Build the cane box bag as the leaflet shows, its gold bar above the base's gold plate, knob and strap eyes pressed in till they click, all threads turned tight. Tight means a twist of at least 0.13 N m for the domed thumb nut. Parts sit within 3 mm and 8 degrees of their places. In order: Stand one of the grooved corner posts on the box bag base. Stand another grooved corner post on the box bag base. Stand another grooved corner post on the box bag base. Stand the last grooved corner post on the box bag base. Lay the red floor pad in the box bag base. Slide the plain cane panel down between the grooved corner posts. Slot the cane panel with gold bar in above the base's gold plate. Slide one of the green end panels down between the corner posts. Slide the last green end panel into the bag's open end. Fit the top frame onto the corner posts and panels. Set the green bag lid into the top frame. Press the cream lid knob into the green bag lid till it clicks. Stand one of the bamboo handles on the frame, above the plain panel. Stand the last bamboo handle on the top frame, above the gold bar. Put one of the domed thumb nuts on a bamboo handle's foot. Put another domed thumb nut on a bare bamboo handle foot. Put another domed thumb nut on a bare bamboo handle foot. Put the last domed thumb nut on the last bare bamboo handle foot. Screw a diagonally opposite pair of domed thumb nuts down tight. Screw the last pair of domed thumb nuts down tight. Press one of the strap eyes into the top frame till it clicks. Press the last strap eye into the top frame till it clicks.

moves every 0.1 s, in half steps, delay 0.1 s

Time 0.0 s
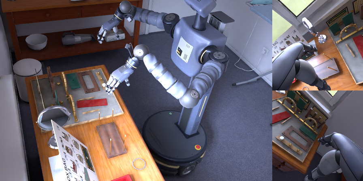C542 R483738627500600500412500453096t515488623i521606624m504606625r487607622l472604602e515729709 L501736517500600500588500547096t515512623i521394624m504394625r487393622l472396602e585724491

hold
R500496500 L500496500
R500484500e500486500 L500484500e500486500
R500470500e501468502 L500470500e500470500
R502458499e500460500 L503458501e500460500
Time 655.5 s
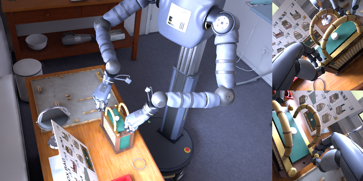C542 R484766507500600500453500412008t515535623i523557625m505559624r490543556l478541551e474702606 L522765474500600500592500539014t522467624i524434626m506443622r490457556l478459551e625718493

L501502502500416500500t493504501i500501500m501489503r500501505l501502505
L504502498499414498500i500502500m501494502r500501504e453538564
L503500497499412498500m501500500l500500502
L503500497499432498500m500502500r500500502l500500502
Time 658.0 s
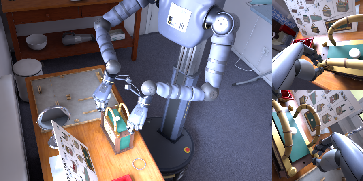C542 R485766507500600500454500411008t515535623i524557625m506559625r490543556l478541551e474702605 L522766475500600500555500583007t516465624i526443625m507441625r490459557l479460552e617725505

L500498500501562502500
L500498500501562502500
L499498503500562500500t498474488i495515493m499511494r500499499l500499500
L499498503500562500500
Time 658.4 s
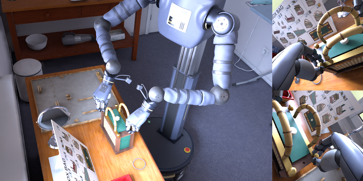C542 R485766507500600500453500411008t515535624i524557625m506559625r490543556l478541551e474702606 L523766474500600499587500549006t521464623i526442626m506444624r490458556l478459551e624718494

L499496503503548501500t494475489i495517493m500508496
L501496502503524501500
Lt491476489i497519492m501506496
hold
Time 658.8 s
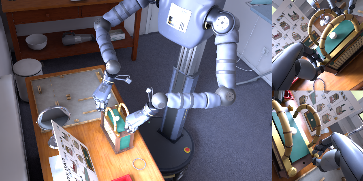C542 R485766507500600500453500411008t515535624i524557625m506559625r490543556l478541551e474702606 L523766474500600500597500523005t523462623i522439626m505446624r490457556l478459551e626714489

Lt489476489
Lt495488496i499510497m500503498
Lt500499500i499500500m499500500
Lt500501500i499498500m500498500
Lt499502500i499497500m500497500
L499498503500482500500t499503500i500497500m500496500
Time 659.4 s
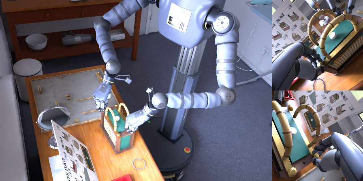C542 R485766507500600500453500411008t515535624i524557625m506559625r490543556l478541551e474702606 L523766474500600500597500523008t524465624i523437626m505445624r490457556l478459551e626714489

L499498503500448500500t497505500i500496500m500493501r500501502l500501501
L501498502499424498500t494505500i501498499m501491501r500503503l500501504
L500500500499416498500t494504500i501500499r500502506l500501503
L502502499499414498500t496501501m501497501r500501504l501501505
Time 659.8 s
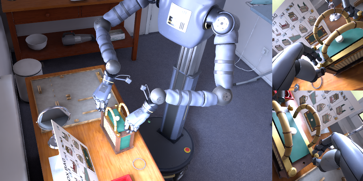C542 R485766507500600500453500411008t515535624i524557625m506559625r490543556l478541551e474702605 L522765475500600501580500559020t519470624i523434626m505436625r490459559l478460554e621722499

L504502498499414498500t498500500l501501504
L504500498497434499500t498500500m500501500r500500502l501501504
L502500499497466499500r500500502l500500502e475506517
Lr500500502
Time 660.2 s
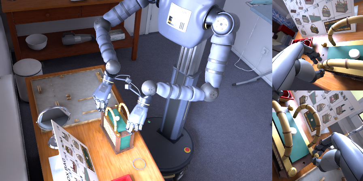C542 R485766507500600500454500411008t515535624i524557625m506559625r490543556l478541551e474702605 L522765475499600500540500592021t515471624i524435625m506435625r490460563l479461559e612727509

Lr500500502l500500501
Lr500500502
hold
Lt500497500i500504500m500504500r500500501
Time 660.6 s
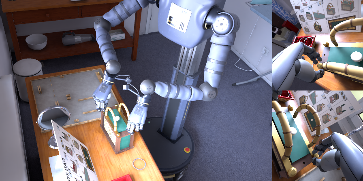C542 R485766507500600500454500411008t515535624i524557625m506559625r490543556l478541551e474702605 L522765475500600500538500592021t515471624i524435625m506435625r490460565l478461560e612727509

Lt500496500m500505500
Li500505500m500505500
Lt500497500i500505500m500505500
Lt500501500i500505500m500505500
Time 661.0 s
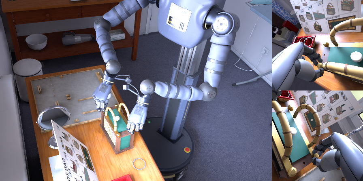C542 R485766507500600500454500411008t515535624i524557625m506559625r490543556l478541551e474702605 L522765475500600500538500592013t515468624i524440626m506441626r490460566l478461560e612727509

Lt500499500i500501500m500501500
Lt501490497i499504498m500504497r500500499l501500499
Lt502480493i498508496m500508495r500500497l501500497
Lt503475490i498511495m499511494
Lr500500497l501500497
Lt502477491i498512496r500500497
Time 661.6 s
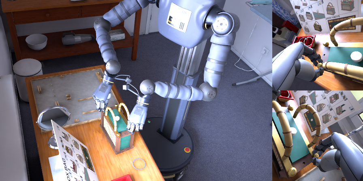C542 R485766507500600500454500411008t515535624i524557625m506559625r490543556l478541551e474702605 L522765475500600500538500592009t516466623i524442625m505442625r490460563l479461557e612727509

Lr500500497l500500498
Lr500500497l500500498
L500498500500504500500
L500498500500526500500i497513495m501509496r500499497l500499498
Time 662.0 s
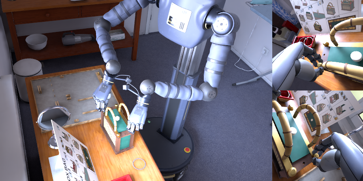C542 R485766507500600500454500411008t515535624i524557625m506559625r490543556l478541551e474702605 L522765475500600500539500592008t516465623i524441625m505444624r490460560l479461554e612727509

L500498500500550500500
L501498502500560500500
L499498503501562502500t499482493i498513495m500505497r499499499l500499498
L499498503503562501500t498480492i498515494
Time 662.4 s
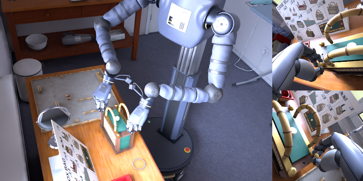C542 R485766507500600500453500412008t515535624i524557625m505559625r490543556l478541551e474702606 L523765474501600499568500573007t519465623i524439626m506446624r490459557l479460552e621723501

L500498504502562499500t498478491i497516494r500499499l500499499
L499498503500564500500t497477491i497517494m500504499r500498499
L499496503501558502500t496478491
L499496503501536502500
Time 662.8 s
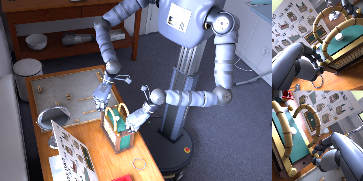C542 R485766507500600500453500412008t514535624i524557625m505559625r490543556l478541551e474702606 L523766474501600499594500534005t521464623i525439626m505448623r490458556l478459551e626716490

Lt493479491m500501499
Lt492479491i495518493
hold
Lt494484494i497514495m501500500
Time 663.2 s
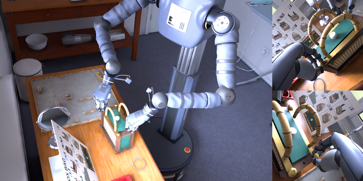C542 R485766507500600500453500412008t514535624i524557625m505559625r490543556l478541551e474702606 L523766474500600500597500524004t522463623i524439626m505449623r490457556l478458551e626715489

Lt497495498i500505498m501500500
Lt500501500i501500500m500499500
Lt499502500i501498500m500498500
L499496503500494500500t499503500i501497500m500496500
L499498503500466500500t499503500i500496500m500495500
L500498504502434499500t496505500m500489501r500502504l500500503
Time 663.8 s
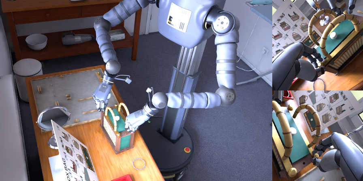C542 R485766507500600500453500412008t514535624i524557625m505559625r490543556l478541551e474702606 L523765474500600500596500528011t522467624i526436626m505446623r490457556l478458551e625716491

L502500504502418499500t494505500i499499499m501488502r500501503l500501503e471544558
L500502500499414498500t495502500i499501499m501489502r500502507l501502506
R502498499 L503502497497414499500t497500501m501497502r500501505
L504500498499418498500m500501501r500500504l500500503
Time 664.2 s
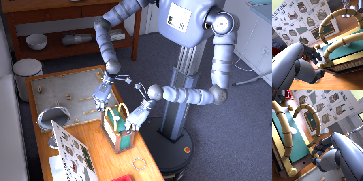C542 R485766507500600500453500412008t514535624i524557625m505559625r490543556l478541551e474702606 L522765475500600501565500576023t516472624i524435625m506433625r490459562l479460556e617725504

L504500498499448498500r500500502l500500502
Li499500500r500500502
L506502498499494498500
hold
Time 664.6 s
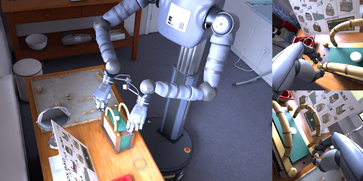C542 R485766507500600500454500411008t514535624i524557625m505559625r490543556l478541551e474702606 L522765475500600500539500592021t516471625i524435625m506435626r490459565l478461559e612727509

Ll500500501
hold
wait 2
Rt507523490m500487493 L502502499
hold
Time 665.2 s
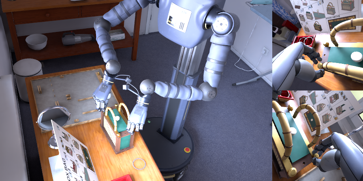C542 R485766507500600500454500411008t515535624i524557625m506559625r490543556l478541551e474702606 L522765475500600500538500592021t516471625i523435625m506435626r490459566l478461560e612727509

hold
hold
Lt499494500i500504500m500506500
hold
Lt500494500i500505500m500506500
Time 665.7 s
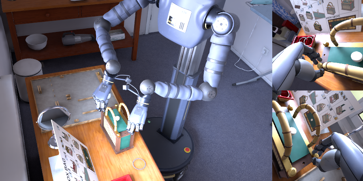C542 R485766507500600500454500411008t515535624i524557625m506559625r490543556l478541551e474702606 L523765475500600500538500593014t515468625i523438625m506439626r490459566l478461560e612727509

Lt500500499i500505500m500506499
Li500505500m500501499
Lt501491498i500502499m500503498
Lt502479494i499506497m500508496r500500498l501500498
Lt503475491i498508496m499510495r500500497
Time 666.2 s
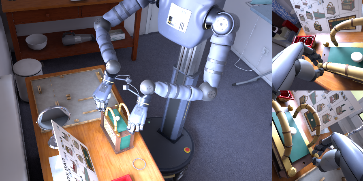C542 R485766507500600500454500411008t515535623i524557625m506559625r490543556l478541551e474702606 L523765475500600500538499593010t515466624i524440625m506442625r490459565l478461559e612727509

L500498500t502478492i498509497r500500497l501500497
Rt505522490i498490496 Lt503478492i498512496m499510496r500500497
Lt503478491i498513495m500509496r500500497l501500498
Lr500500497l500500498
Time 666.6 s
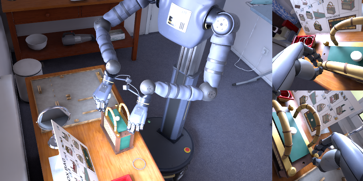C542 R485766507500600500454500411008t516535623i524557625m506559625r490543556l478541551e474702606 L523765475500600500538500593007t514463624i524439625m505444625r490460561l479461556e612727509

Lt504475489i497515494m500510495r500500497l500500498
L501498502500514500500t504473488m500511495l500500498
L501498502500538500500i496516494r500499497l500499498
L501498502500556500500l500499498e545480457
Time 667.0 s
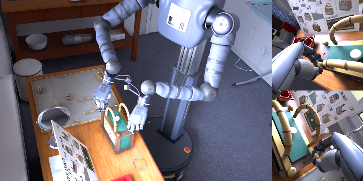C542 R485766507500600500454500411008t516535623i524557625m506559624r490543556l478541551e474702606 L523766475501600500550500587006t515463624i524439625m506445624r490459558l479460553e615727507

L501498502501562502500i497517493l500499498
L499498503501564502500
L499496503501564502500i497519493m500506497r499499499l500499499
L499496503500562500500
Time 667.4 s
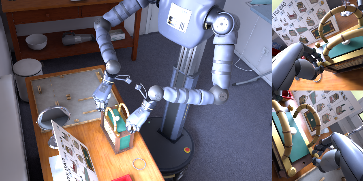C542 R485766507499600500453500412008t515535623i524557625m506558624r490543556l478541551e474702606 L523766474500600500584500554004t520462624i524438626m505448623r490458556l478459551e624720496

L499496503500562500500t497475488i496520492m500504498r500498499
L499496503501548502500
L499496503501522502500t493476489m501501499
L499496503502506499500
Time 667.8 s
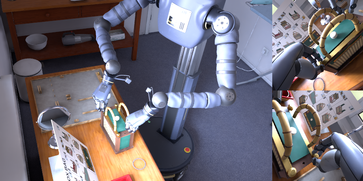C542 R484766507500600500453500412008t515535623i524556625m506558624r490543556l478541551e474702606 L523766474500600499597500524002t522461623i523437626m505450623r490457556l478458551e626714489

Lt491476489
hold
Rt503516495i498494498m499491496 Lt493483493i498515494m500499500
Rt501505499i499498500m500497499 L498496505t497495498i499505499m500499500
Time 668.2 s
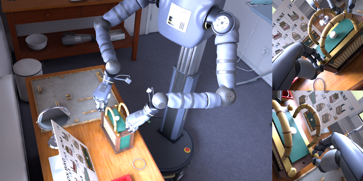C542 R484766507500600500453500412008t515535623i524557625m506558624r490543556l478541551e474702606 L523766474500600500597500524002t523461623i524437626m506450623r490457556l478458551e626714489

Rt500499500i500501500m500501500 Lt500501500i500499500
Rt501498500i500502500m501503500 Lt500502500i500498500m500498500
R502494499t501498500i500504500m500504500 L497492503t499503500i500497500m500496500
R503476501t501498500i500504500m500503500 L497470503t498504500i500496500m500493501
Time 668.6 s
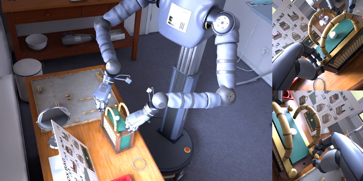C542 R485765507500600500453500411014t515531624i524559625m506562625r490543556l478541551e474702605 L523765474500600500597500524009t524465624i524434626m505448622r490457556l478458551e626714489

R501456508500502500500e485480504 L504448500t495506500i500498500m501487502r500501502l500501501
R502444530500514500500i500504500r500499502l500498502 L528434490500496500500t494505500i500502499m501489502r500502506l501502505
R505440552500528500500t500499500m500501500r500500504l500498505 L555428481500494500500t495503500r500502504l500501504
R511448576502540499500r500499504l500499504 L576436474500494500500t496501501m500498501r500501506l501502504
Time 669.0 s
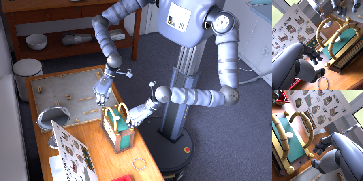C542 R485754513500600499444499417019t515530624i524564625m506564625r490542558l478540553e471699610 L528752473500600500597501526020t517470624i524434625m506435625r490459560l478460555e632710485

R513458590502548499500i500501500r500497504 L583446471500492500500r500501505l501502503
R511466593503550501500t500499501r500497504l500500503 L574458475501492497500l501501503
R509468587503548501500r500499505l500500503e501506532 L553470482
R507474573502540499500e499502524 L526484489r500500501e527476491
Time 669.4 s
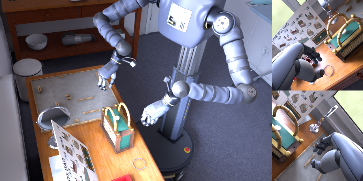C542 R488745532500600500419500442021t515529624i524564625m506564625r490540564l478540557e471701619 L544742467500600500595500530021t515471625i524435625m506435625r490460565l479462558e646702482

R504480555500530500500l501500502 L507496495500500500500l500499501
R504490529502516499500r500500501
hold
hold
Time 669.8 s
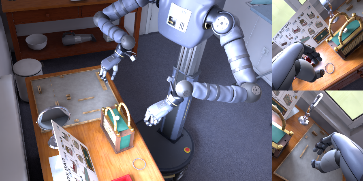C542 R489742539500600500411500453021t515529625i524564625m506564625r490540566l479540559e471701621 L545741467500600500595500530021t515471625i524435625m506435625r490460566l479461559e647700481

R499502498501500502500
hold
B500500502
B500500513
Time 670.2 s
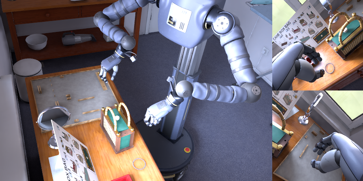C542 R489743539500600500412500453021t515529625i524564625m506564625r490540566l479540559e472701621 L545741467500600500595500530021t515471625i524435625m506435625r490460566l479461559e647700482

B500500528
L504500498500498500500 B500500538
B500500535
B500500520
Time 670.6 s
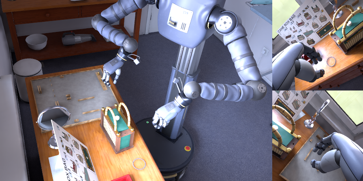C542 R495743529499600500416500445021t515529625i524564625m506564625r490540566l479540559e470701610 L557741463500600500592500540021t515471625i524435625m506435625r490460566l479461559e658700487

L497500503
R495500504
hold
hold
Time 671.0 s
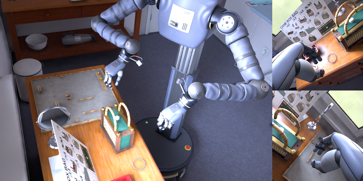C542 R495743529500600500417500444021t515529625i524564625m506564625r490540566l479540559e469701608 L558741463500600500591500541021t515471625i524435625m506435625r490460566l479461559e659700488

hold
R496500521 L529496486500494500500
R486504548500502500500 L554492473500490500500
R478518570500504500500 L569488468500486500500
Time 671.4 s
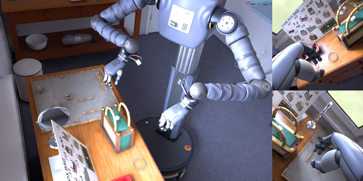C542 R494743533499600500416500445021t515529625i524565625m506564625r490540566l479540559e468700614 L564741460500600500590500544021t515471625i524435625m506435625r490460566l479461559e664697489

R475532585500504500500 L575486466500484500500
R476542586500506500500 L578486463500484500500
R475546585500508500500 L579488460500484500500
R474548583500508500500e496460578 L580488459500486500500
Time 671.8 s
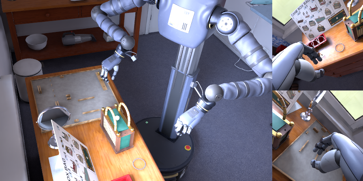C542 R488751552499600500414499449021t515529625i524565625m506564625r490540566l479540559e467695633 L580738452500600500584500555021t515471625i524435625m506435625r490460566l479461559e677686491

R474548583500508500500 L579488460500486500500
R474550583500508500500 L577488461500484500500
R474552583500508500500 L576486463500484500500
R474552583500508500500 L568488466500486500500
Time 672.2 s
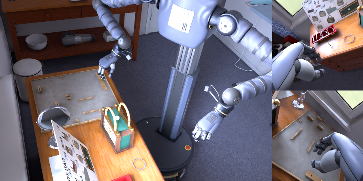C542 R483762570499600500411499454021t515529625i524565625m506564625r490540566l479540559e468686647 L598735443500600500577500564021t515471625i524435625m506435625r490460566l479461559e686668493

R476552582500508500500 L555492472500488500500
R475554580502508499500 L532496482
R475554578500508500500 L510498493
R476556576500506500500
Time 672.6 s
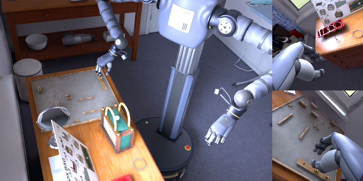C542 R478774587500600500409500459021t515529625i524565625m506564625r490540566l479540559e469679656 L605734439499600500573501568021t515471625i524435625m506435625r490460566l479461559e688657493

R478556570500506500500
R484550555
R490542537
R494524518
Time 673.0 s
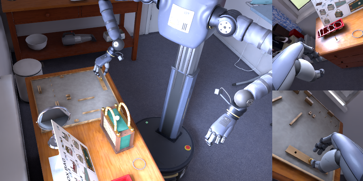C542 R474785600500600500408500462021t515529625i524565625m506564625r490540566l479540559e471679658 L605734439500600500573500568021t515471625i524435625m506435625r490460566l479461559e688657493

hold
hold
hold
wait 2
R499502498
